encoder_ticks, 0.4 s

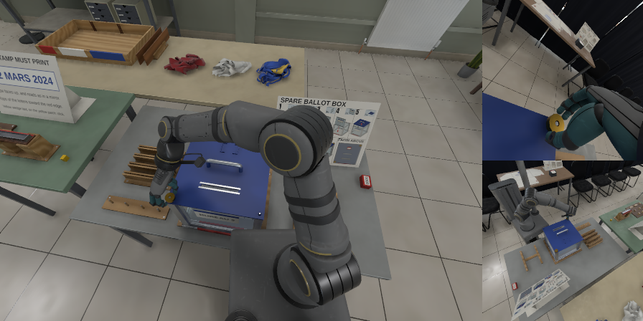R joints -22 32 33 96 23 62 -106, 254 371 264, 0 0 -100, -82 57 0, 31, tips 13 17 104, 18 61 105, 4 61 105. Torso joints 579. Base. Head 0 56. Camera 11 159 819, 56 0 -83, 0 -100 0
1799,2410,2423,3136,2314,2748,841,31,13,17,104,18,61,105,4,61,105,579,0,0,2048,2047,2686

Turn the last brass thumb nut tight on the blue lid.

1669,2598,2439,2849,2074,3098,566,31,12,17,104,18,61,105,4,61,105,579,0,0,2048,2047,2685
